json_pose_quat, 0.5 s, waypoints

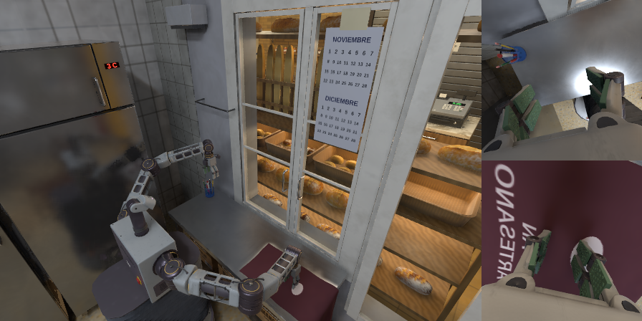R 581 -523 619, 0 0 -100, 0 -100 0, 50. L 660 269 973, 0 0 -100, 0 -100 0, 90. Camera -208 -1002 1944, 59 64 -50, 72 -69 -4
{"right": {"position": [0.581, -0.523, 0.619], "rotation": [0.000, 1.000, 0.000, 0.000], "gripper": 0.050}, "left": {"position": [0.660, 0.269, 0.973], "rotation": [0.000, -1.000, -0.002, 0.001], "gripper": 0.090}}

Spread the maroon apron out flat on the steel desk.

{"right": {"position": [0.584, -0.450, 0.617], "rotation": [0.000, 1.000, 0.000, -0.001], "gripper": 0.049}, "left": {"rotation": [-0.001, -1.000, -0.002, 0.001]}}
